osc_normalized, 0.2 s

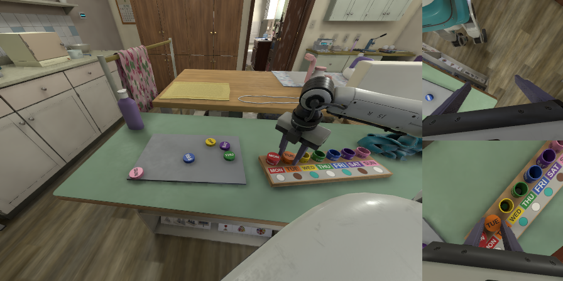R 299 -473 981, 4 -21 -98, -99 -10 -2, 44. L 379 271 1182, 0 0 -100, 0 100 0, 128. Head -32 40. Camera 142 -42 1361, 65 -40 -64, -52 -85 0

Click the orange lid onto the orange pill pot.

[0.005, 0.002, 0.064, 0.000, 0.000, 0.000, 0.45, 0.000, 0.000, 0.000, 0.000, 0.000, 0.000, -1.00, 0.000, 0.000]
